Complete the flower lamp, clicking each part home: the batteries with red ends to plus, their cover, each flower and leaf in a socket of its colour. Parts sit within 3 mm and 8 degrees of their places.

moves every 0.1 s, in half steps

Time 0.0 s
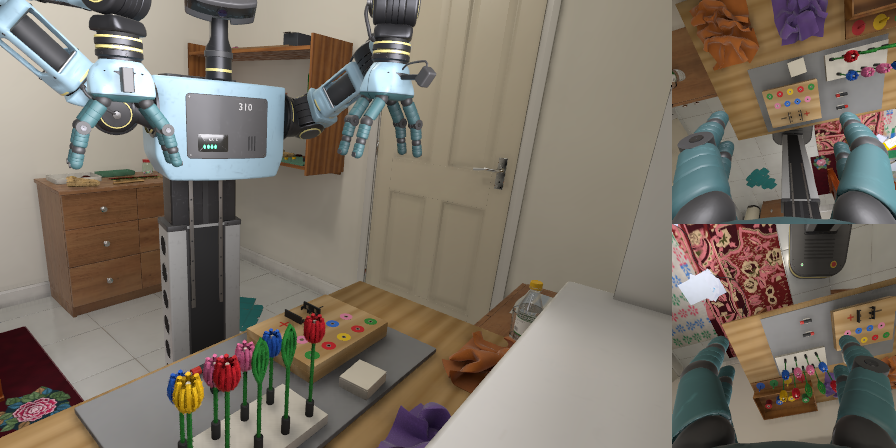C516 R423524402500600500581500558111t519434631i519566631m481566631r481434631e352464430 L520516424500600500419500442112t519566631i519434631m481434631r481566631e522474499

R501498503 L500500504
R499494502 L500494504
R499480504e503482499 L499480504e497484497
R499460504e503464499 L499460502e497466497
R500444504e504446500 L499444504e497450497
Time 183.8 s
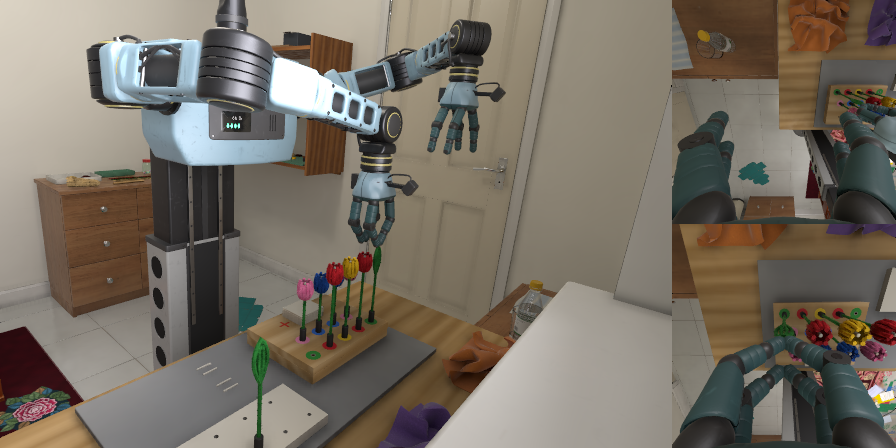C516 R521561445502600499436501423000t519495629i519506631m481506631r481494631e465492394 L566517479500600500435500424112t519566631i519434631m481434631r481566631e544473551

R490474486t500499500i500501500m500501500r500499500
R482460473t500497500i500503500m500503500r500497500
R466460444t500488501i500512500m500513500r500488500
R450472421t500486501i500514500m500515499r500486499
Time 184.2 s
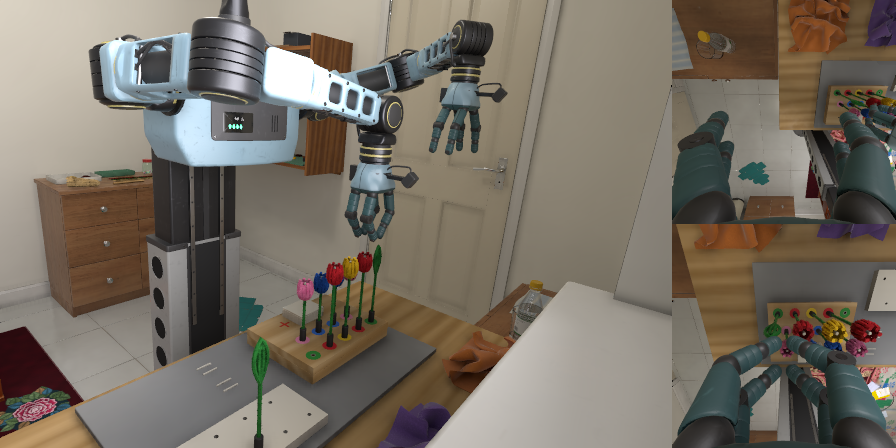C516 R518556440501600500436501423009t519487630i519513631m481513632r481487632e462490391 L566517479500600500435500424112t519566631i519434631m481434631r481566631e544473551

R439488396e426486424
R435498381t500494501r500494500e415488423
R432506374m500503500
R432508371r500499500
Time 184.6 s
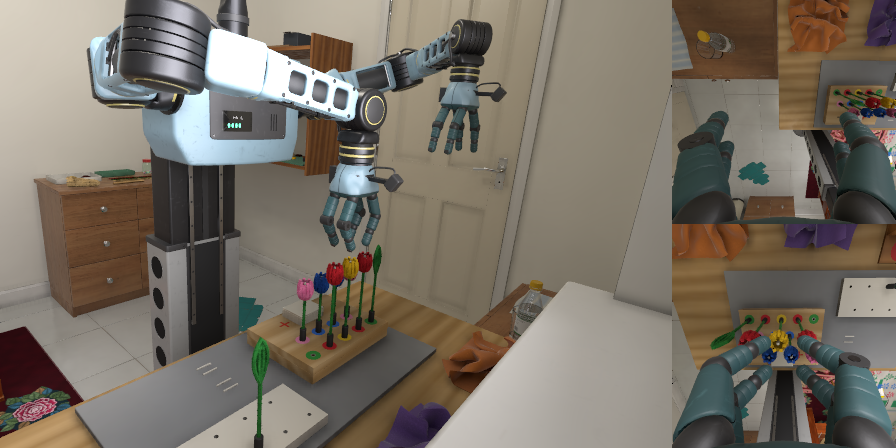C516 R508556421501600500436501423027t519479631i519522631m481522631r481479631e448488378 L566517479500600500435500424112t519566631i519434631m481434631r481566631e544473551

R429510372t500499500
R429510372
R429510372
R429510372
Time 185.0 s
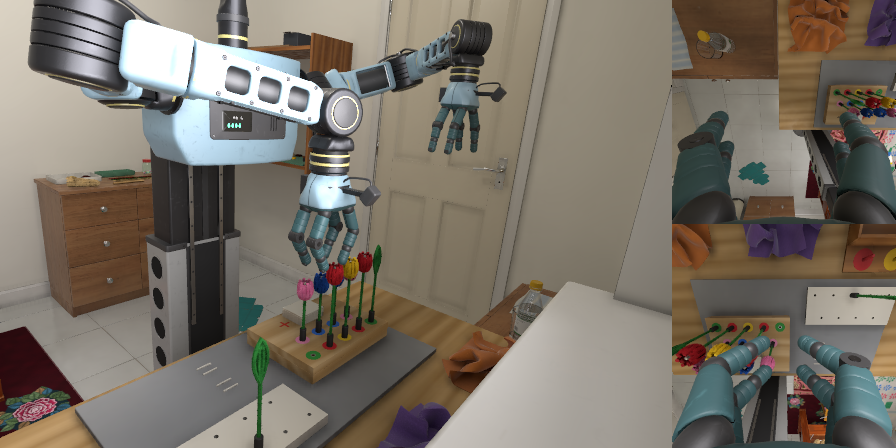C516 R497557400501600501436501423027t519478631i519522631m481522631r481478631e430488368 L566516479500600500435500424112t519566631i519434631m481434631r481566631e544473552

R429510372
R429508372
R429508372e409500490
R431506376
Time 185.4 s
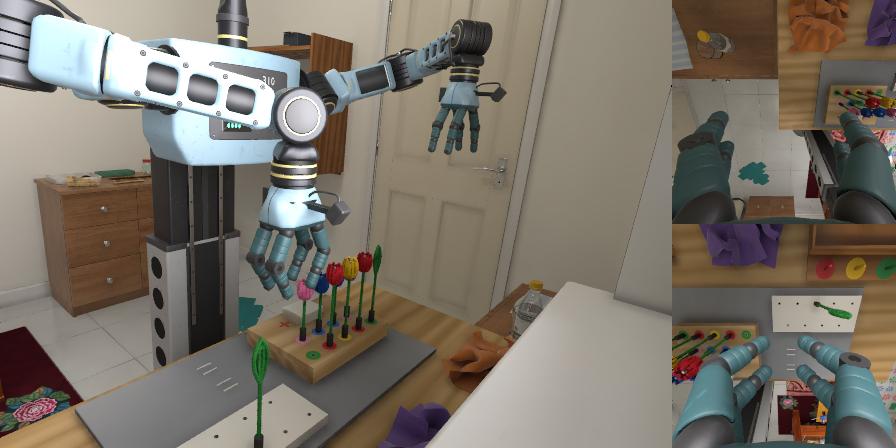C516 R486559378501600501436501423028t519478631i519522631m481522631r481478631e413490365 L566517479500600500435500424112t519566631i519434631m481434631r481566631e544473551

R437504388
R447502404
R463508435
R476514461
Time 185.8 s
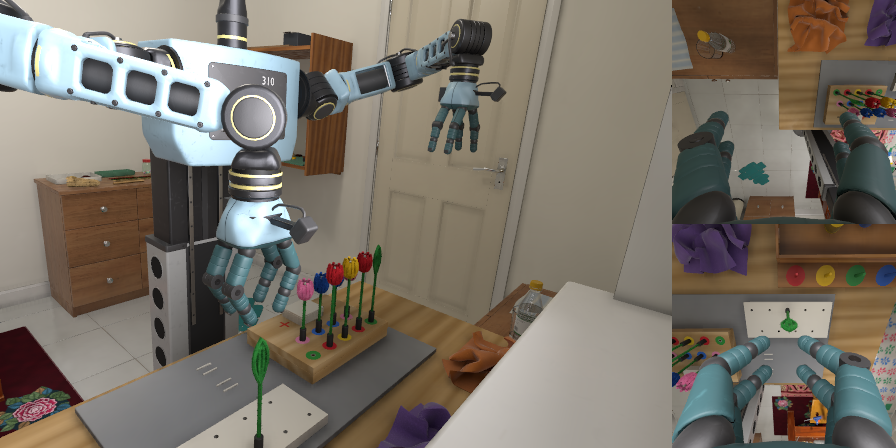C516 R478560364501600501436501423028t519478631i519522631m481522631r481478631e403490365 L566516479500600500435500424112t519566631i519434631m481434631r481566631e544473551

R490512483
hold
R498502499
hold
hold
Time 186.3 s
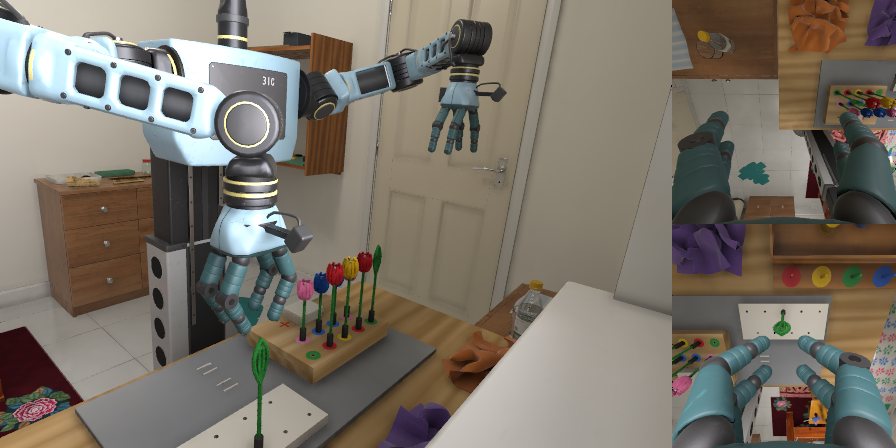C516 R477561362500600500436500423028t519478631i519522631m481522631r481478631e402491365 L566516479500600500435500424112t519566631i519434631m481434631r481566631e544473551

hold
hold
R500500503
hold
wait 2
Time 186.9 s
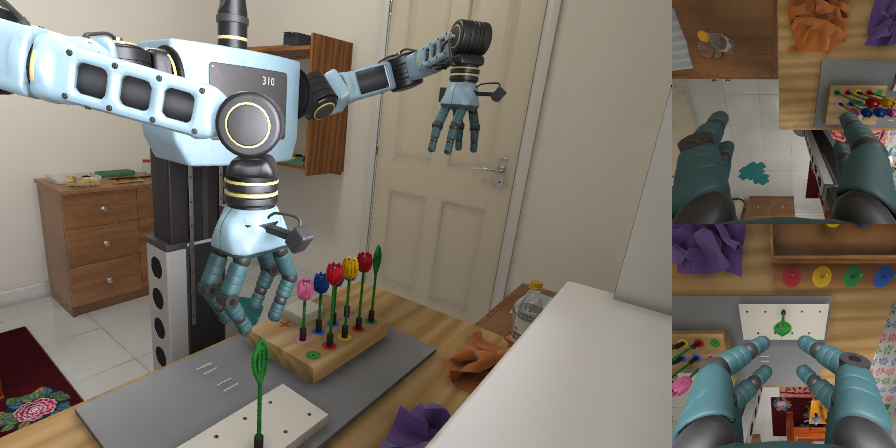C516 R478562362500600500436500423028t519478631i519522631m481522631r481478631e402491365 L566516479500600500435500424112t519566631i519434631m481434631r481566631e544473551

hold
R497506505
R497518508
R497532508
R498542506t500505500i500495500m500495500r500505500
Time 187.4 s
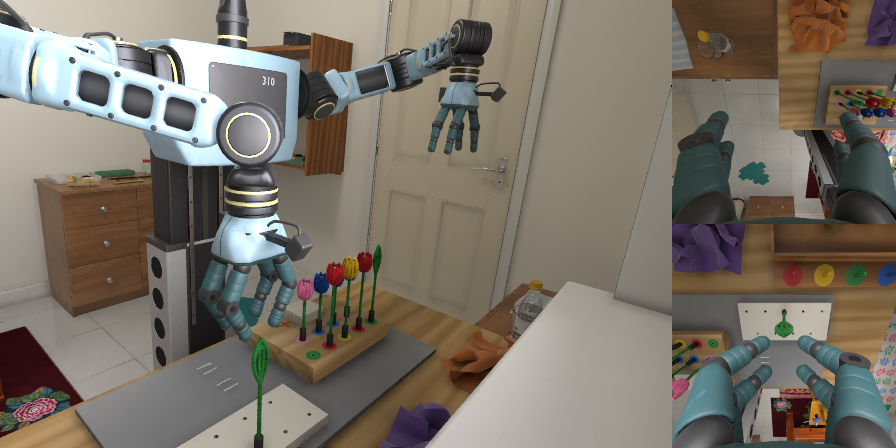C516 R477565363500600500436500423027t519478631i519522631m481522631r481478631e402492365 L566516479500600500435500424112t519566631i519434631m481434631r481566631e544473551

R498540503t500503499i500495499m500495499r500504499
R499532502t500504500i500496500m500496500r500504500
R499518502t500503499i500496499m500496499r500504499
Rt500501500i500499500m500499500r500501500
